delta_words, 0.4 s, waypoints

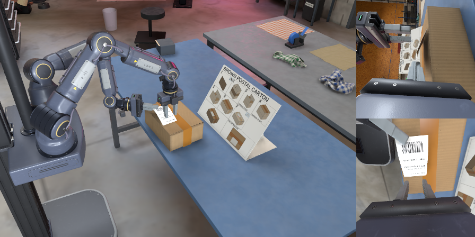R -29 919 1229, 0 100 0, 85 0 52, 36. L -103 946 1313, 99 4 -14, -3 100 5, 0. Base. Camera 1083, 0 61 79, 100 -1 0

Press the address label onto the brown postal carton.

R left 4 down 12 away 8 cw 2 L down 6 away 2 tipaway 2 tipleft 2 open 4 B500500500
